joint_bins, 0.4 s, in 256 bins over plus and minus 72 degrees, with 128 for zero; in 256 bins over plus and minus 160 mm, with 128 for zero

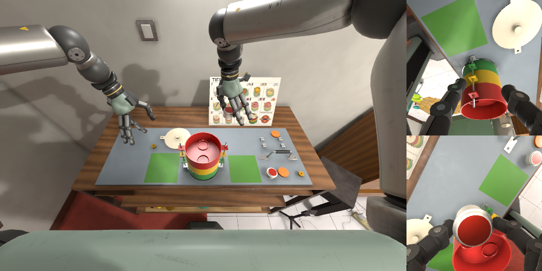R joints 125 7 -129 81 -73 41 -62, 573 -109 300, -9 -13 -99, -79 -59 15, 44, tips 0 -32 145, 23 90 139, 0 30 146, -23 91 139. L joints 125 51 -125 103 -64 37 -61, 511 238 281, -10 -36 -93, 90 -42 6, 45, tips 0 44 145, 23 -92 137, 0 -18 157, -23 -92 137. Torso joints 799. Base. Head 0 52. Camera 133 3 698, 61 0 -79, 0 -100 0

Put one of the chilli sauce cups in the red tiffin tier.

135 125 137 154 139 115 106 59 128 128 128 128 128 128 128 128 128 128 128 128 128 128 128 127 128 128 128 91 128 128 128 128 128 128 128 128 128 128 128 128 128 128 128 128 128 128
